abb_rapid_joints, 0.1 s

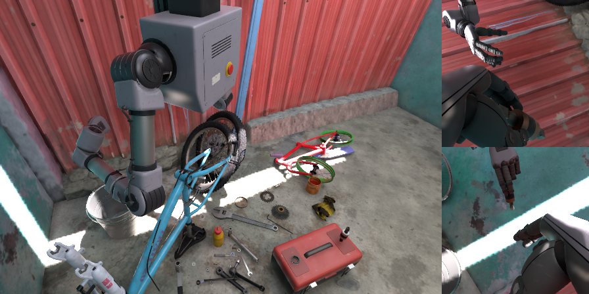R joints 0 15 100 -110 70 100, 441 -111 689, 31 32 -89, 23 89 40, 96, tips 15 -12 123, 26 105 124, 5 106 125, -16 106 122, -40 102 103. L joints -18 23 115 -109 39 52, 438 171 725, 91 0 -42, 1 100 0, 24, tips 15 -30 123, 22 -68 125, 5 -70 124, -12 -43 56, -28 -40 51. Torso joints 341. Base. Camera -426 658 1335, 35 -69 -64, -88 -47 1
T_ROB_R: MoveAbsJ [0.1,15.0,99.9,-109.7,70.1,100.0], vmax, fine, tool0;
T_ROB_R: g_MoveTo 96.0;
T_ROB_R: Set_thumb [15.0,-12.1,123.0];
T_ROB_R: Set_index [25.9,105.5,124.4];
T_ROB_R: Set_middle [5.0,106.4,125.3];
T_ROB_R: Set_ring [-16.1,106.2,121.7];
T_ROB_R: Set_little [-39.7,102.0,103.2];
T_ROB_L: MoveAbsJ [-17.8,22.7,115.2,-109.2,39.2,52.4], vmax, fine, tool0;
T_ROB_L: g_MoveTo 24.1;
T_ROB_L: Set_thumb [14.8,-30.0,123.3];
T_ROB_L: Set_index [22.4,-68.5,124.8];
T_ROB_L: Set_middle [5.0,-69.8,124.0];
T_ROB_L: Set_ring [-11.8,-43.0,55.7];
T_ROB_L: Set_little [-27.8,-40.4,50.8];
Set_torso [341.5];
Set_base [0.0,0.0,0.0];

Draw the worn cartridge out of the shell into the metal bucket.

T_ROB_R: MoveAbsJ [-0.2,15.3,100.2,-109.5,70.0,100.0], vmax, fine, tool0;
T_ROB_R: Set_thumb [15.0,-12.0,123.1];
T_ROB_R: Set_index [25.9,105.4,124.4];
T_ROB_R: Set_ring [-16.1,106.2,121.8];
T_ROB_L: MoveAbsJ [-18.1,22.6,115.4,-109.3,39.1,52.4], vmax, fine, tool0;
T_ROB_L: g_MoveTo 9.3;
T_ROB_L: Set_thumb [16.8,-52.6,115.3];
T_ROB_L: Set_index [21.4,-58.2,122.5];
T_ROB_L: Set_middle [5.0,-57.2,118.7];
T_ROB_L: Set_ring [-11.7,-43.1,55.7];
T_ROB_L: Set_little [-27.6,-40.5,50.7];
Set_base [31.7,11.6,-0.1];
